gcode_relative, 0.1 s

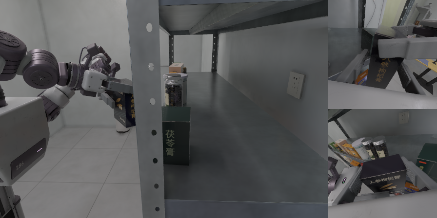R 516 -15 160, 73 60 -32, 62 -78 -5, 93. L 505 -14 109, 61 -77 -17, -78 -62 2, 73. Camera 665 -602 289, -6 94 -33, 100 6 -2

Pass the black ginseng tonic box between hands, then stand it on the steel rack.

T1 G91 G1 X0.5 Y-0.1 Z-0.2 A0.0 B0.0 C0.0 S89.0
T2 G91 G1 X0.4 Y-0.3 Z-0.2 A0.0 B0.0 C0.0 S45.0
